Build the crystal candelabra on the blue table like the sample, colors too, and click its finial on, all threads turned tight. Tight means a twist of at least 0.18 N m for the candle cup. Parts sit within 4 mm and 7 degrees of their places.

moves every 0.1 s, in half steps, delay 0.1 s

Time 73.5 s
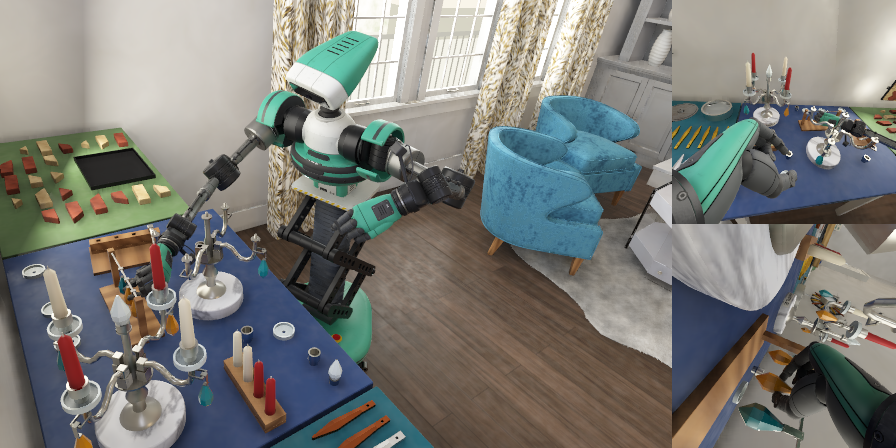C532 R391703474425535444560500420008t515530624i515562626m506543574r490541566l479539559e421678603 L517637470450572548570501571014t515474624i516432626m506457574r490460566l479461559e593640531

Rt501505499i501493498m500500499
Rt501511497i502489496m500500497r500500497l500500497
Rt502515495i503486495
R500494500m500500497r500500497l501500497
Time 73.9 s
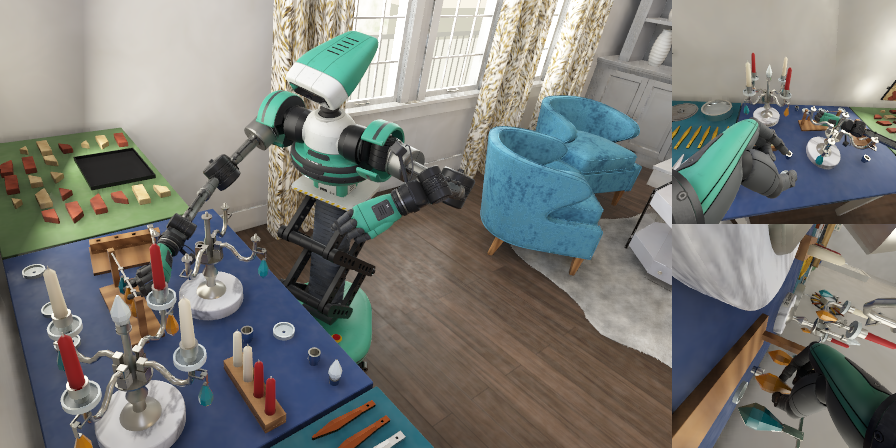C532 R391702474425535444560500420006t515530624i516560625m506544573r490541564l479539558e421678603 L517637470450572548570501571014t515474624i516432626m506457574r490460566l479461559e593640531

R500484500t502516495i502485495m500500497r500500497l501501498
R503482503m500500497l501501498
R508486507i502484494m500500497r500500497l500500498
R513494511t502517495m500500497l500500498
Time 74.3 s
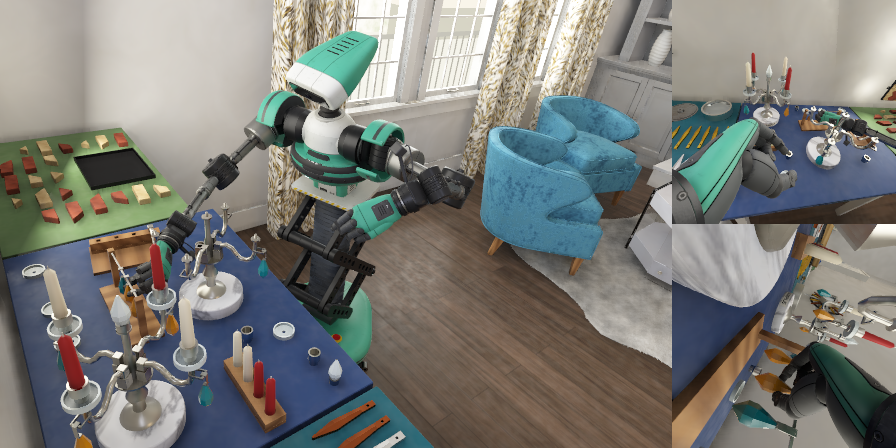C532 R391700474425535444560500420006t515531624i516560625m506544569r490541561l479540555e421678603 L517637470450572548570501571014t515474624i516432626m506457574r490460566l479461559e593640531

R515496512i503483494m500500497r500501497l500500498
R516498521504498499500m500500497l500501498
R522496535510492495500
R523492561517482489500t502519494i503481493m500501497r500501498l500501499
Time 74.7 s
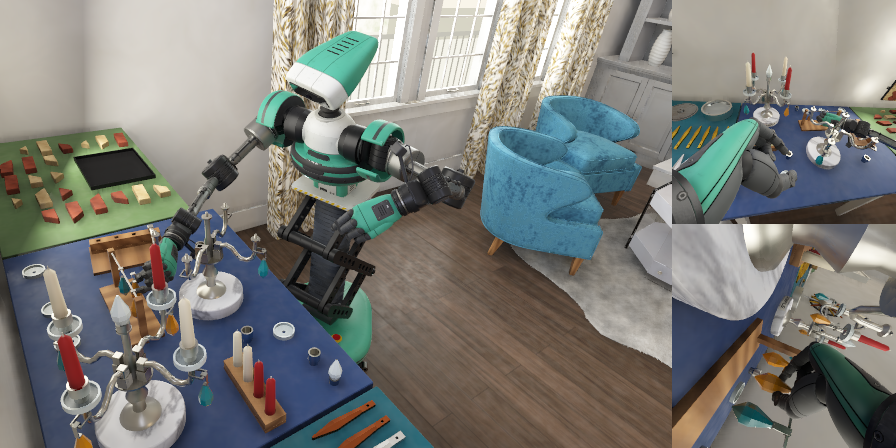C532 R395700478426536444561501421006t515531624i516559626m506544565r490541558l479541552e419680606 L517637470450572548570501571014t515474624i516432626m506457574r490460566l479461559e593640531

R523492591521474482500t502520493i503480492l500501499
R521488615524468479500r499501499
R519486626524466479500
R521480626519466481500e432462610
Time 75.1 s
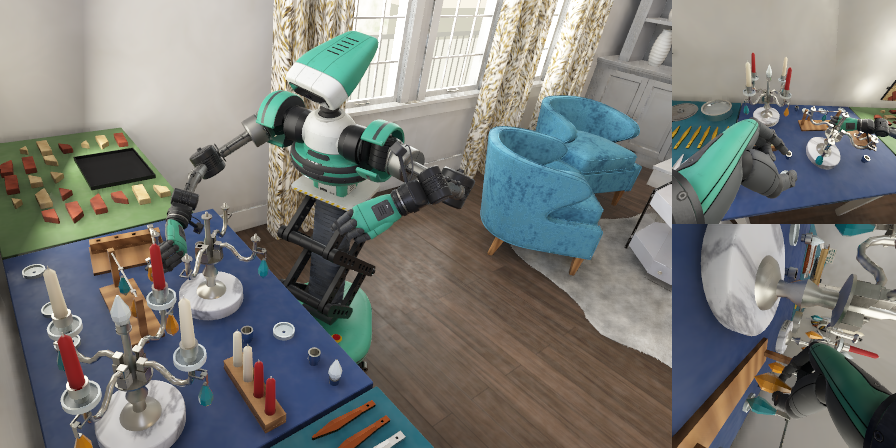C532 R400698496441552438574504433006t515532624i516559626m506545563r490542556l478542551e406678621 L517637470450572548570501571014t515474624i516432626m506457574r490460566l479461559e593640531

R524476625512468483500
R531470621505468487500
R539466618497468490500
R555462608491470495500
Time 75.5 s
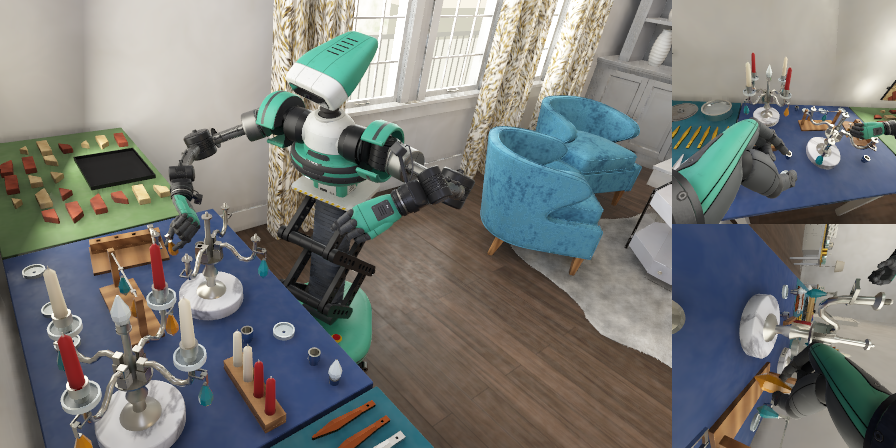C532 R406694520461561431587500451006t515532624i516559626m506545563r490542556l478542551e394672643 L517637470450572548570501571014t515474624i516432626m506457574r490460566l479461559e593640531

R572462595485470499500
R590466574477470505500
R605472552473470510500
R604480530473474512500
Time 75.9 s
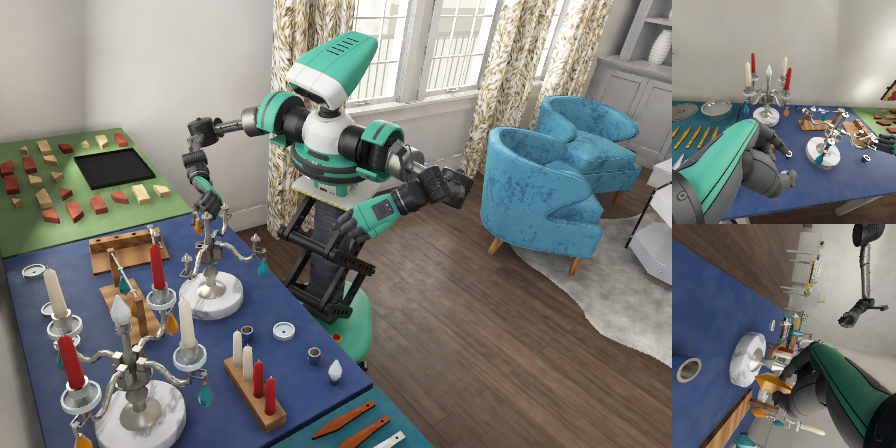C532 R422687537476551418595497470006t515532624i516559626m506545563r490542556l478542551e392668662 L517637470450572548570501571014t515474624i516432626m506457574r490460566l479461559e593640531

R589486512475478510500
R568494499482484509500e503512491
R548498491490490505500
R529498491495496502500
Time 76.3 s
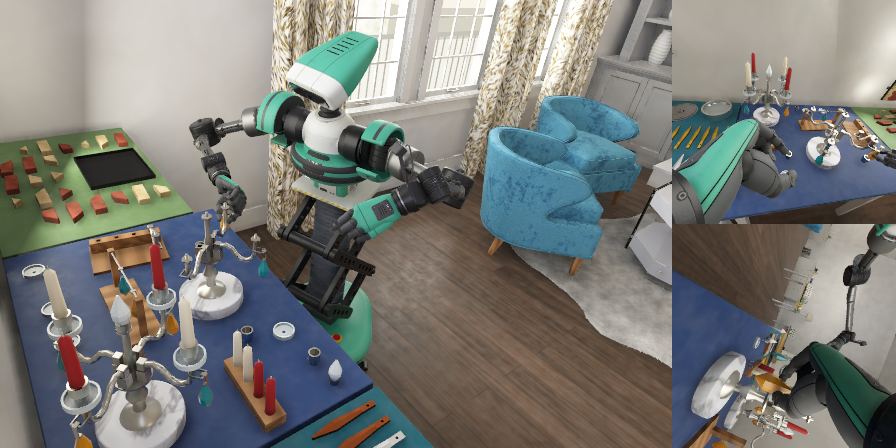C532 R438684539485537408599500483006t515532624i516559626m506545563r490542556l478542551e393670665 L517637470450572548570501571014t515474624i516432626m506457574r490460566l479461559e593640531

R512500496497498501500
hold
hold
R500498500501500498500
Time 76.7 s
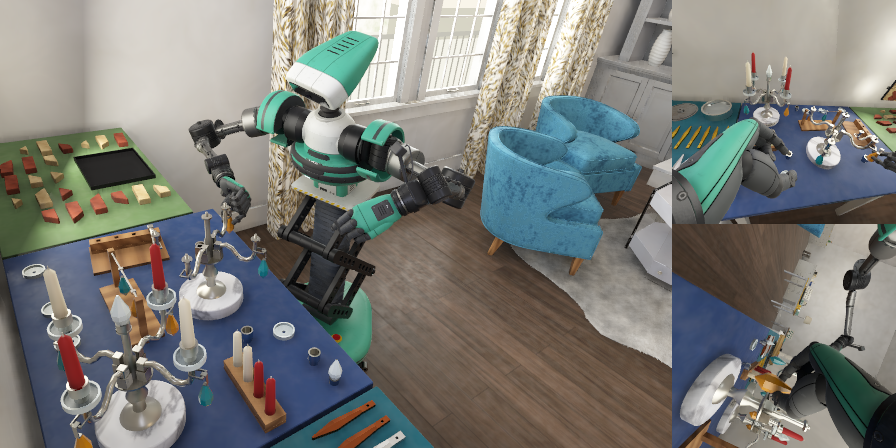C532 R441684538485535408599501485006t515532624i516559626m506545563r490542556l478542551e394671663 L517637470450572548570501571014t515474624i516432626m506457574r490460566l479461559e593640531

R501498498498498495500
R502498494497496490500
R501498492
R500498489
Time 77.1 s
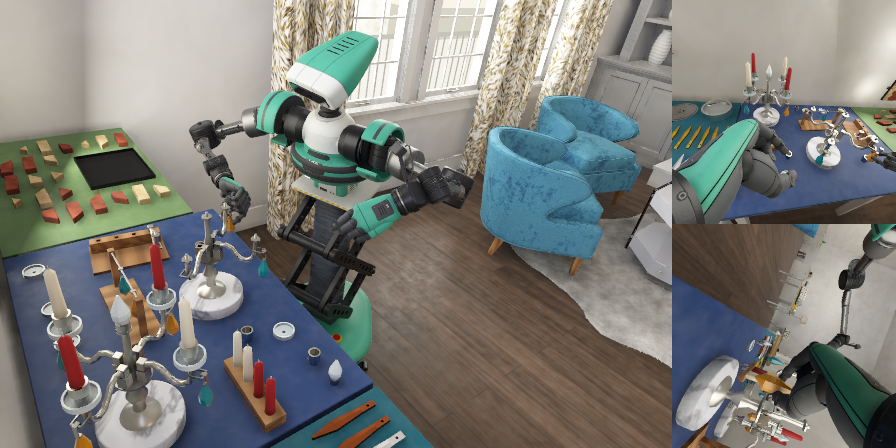C532 R441683537488535407599496486006t515532624i516559626m506545563r490542556l478542551e394671663 L517637470450572548570501571014t515474624i516432626m506457574r490460566l479461559e593640531

R500500489
R499502491
R499500491
R499500491
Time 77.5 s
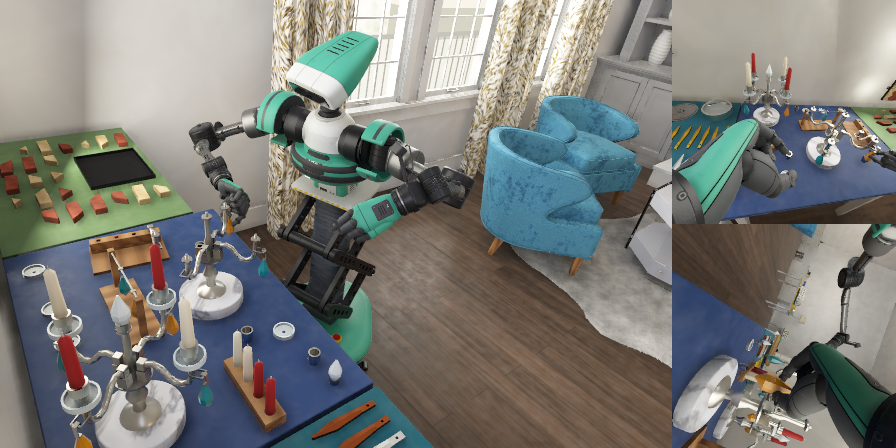C532 R441684535489535407599496486006t515532624i516559626m506545563r490542556l478542551e394673661 L517637470450572548570501571014t515474624i516432626m506457574r490460566l479461559e593640531

R499504496
R498508499
R499512502
R499512502500502500500
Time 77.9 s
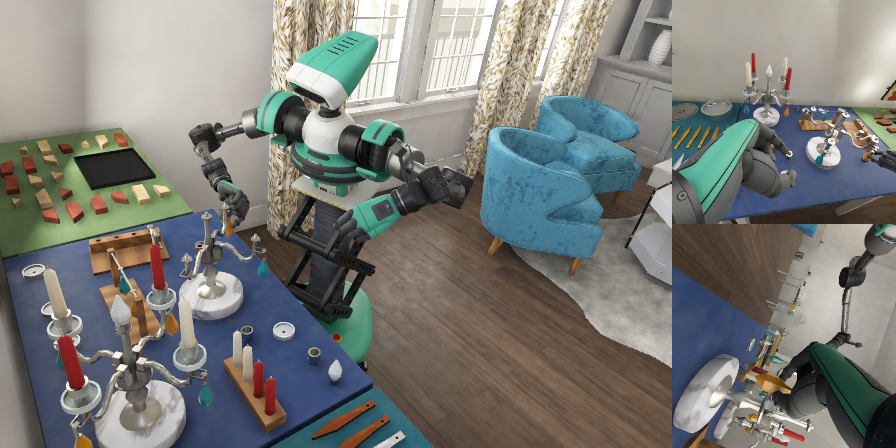C532 R441685534489535407599496486006t515532624i516559626m506545563r490542556l478542551e394673660 L517637470450572548570501571014t515474624i516432626m506457574r490460566l479461559e593640531

R502510501
hold
hold
hold
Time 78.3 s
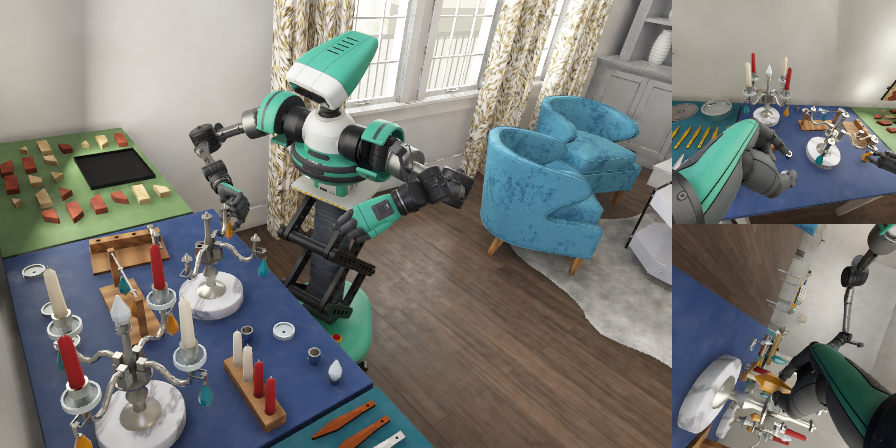C532 R441686534488535407599496486006t515532624i516559626m506545563r490542556l478542551e395674660 L517637470450572548570501571014t515474624i516432626m506457574r490460566l479461559e593640531

Rt501510497i501490497
Rt501500500i500499500
Rt500499500i500501500
Rt500499500i500501500
Rt500499500i500502500
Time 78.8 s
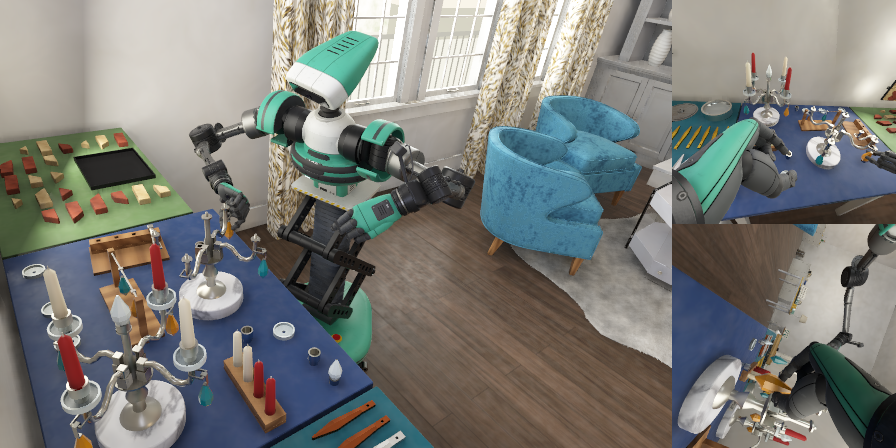C532 R441686534488535407599496486008t515530624i516561626m506545563r490542556l478542551e395674660 L517637470450572548570501571014t515474624i516432626m506457574r490460566l479461559e593640531

Rt500498500i500502500
Rt501494500i500507499m500499504r500499502l501498502
Rt500496500i499505499r500498506l501498503
Rt500499500m500499508l501498506
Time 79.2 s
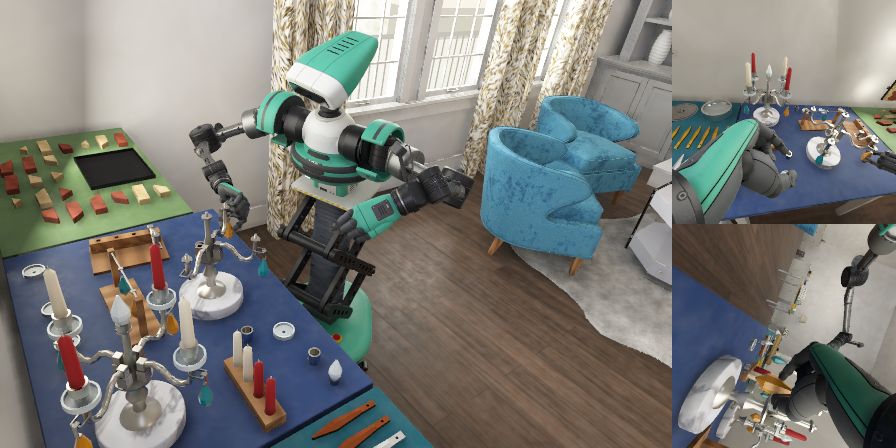C532 R441687534488535407599496486015t515526624i516566625m506544565r490542558l478541552e395674660 L517637470450572548570501571014t515474624i516432626m506457574r490460566l479461559e593640531

Rm500500505
Rm500501504r500500502l500499503
Rm500500502r500500502l500500502
Rm500500502r500500502
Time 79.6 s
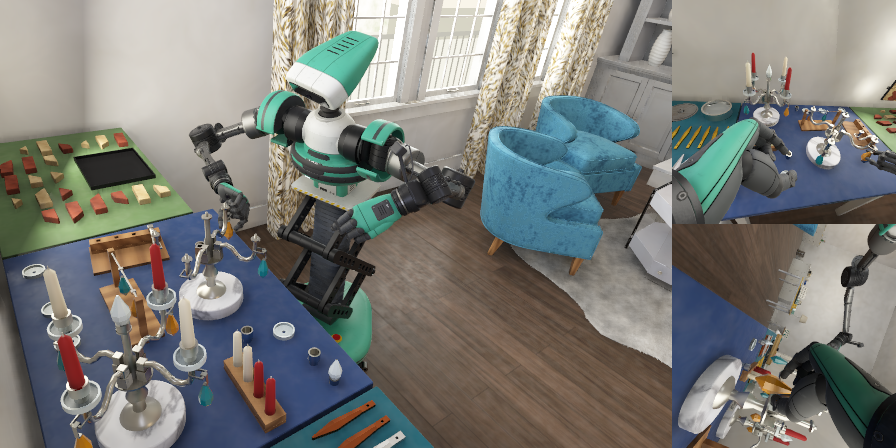C532 R441686534488535407599496486015t515526624i515568625m506544571r490540563l478539557e395674660 L517637470450572548570501571014t515474624i516432626m506457574r490460566l479461559e593640531

Rm500500502r500500502l501500502
Rm500500502r500500502
Rl500500501
hold
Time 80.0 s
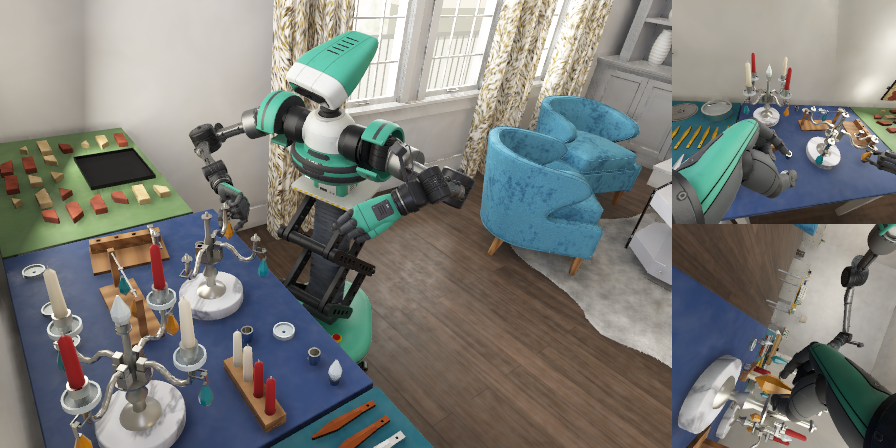C532 R441686534488535407599496486015t515526624i515568625m507543574r490540566l479539560e395674660 L517637470450572548570501571014t515474624i516432626m506457574r490460566l479461559e593640531

R499498502
R500496511
R503492522
R504488531
R503486533
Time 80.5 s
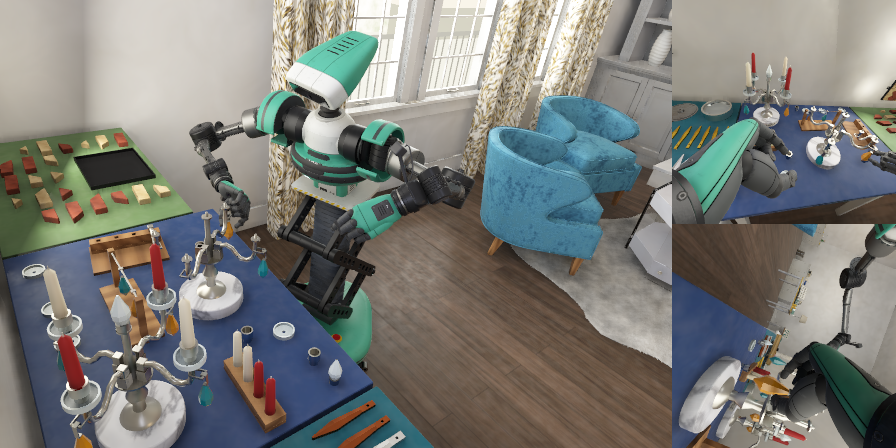C532 R441686537488535407599496486015t515526624i515568625m507543574r490540566l478539560e394673662 L517637470450572548570501571014t515474624i516432626m506457574r490460566l479461559e593640531

R502488530
R503490529
R502494518
R501496509
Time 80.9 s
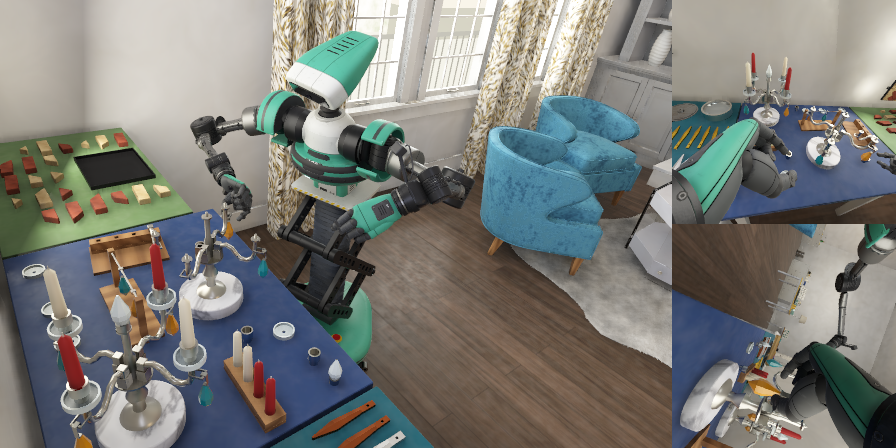C532 R442683543488535407599496486015t515526624i515568625m507543574r490540566l478539560e394669668 L517637470450572548570501571014t515474624i516432626m506457574r490460566l479461559e593640531

hold
hold
hold
R496480501
R490458503501500498500
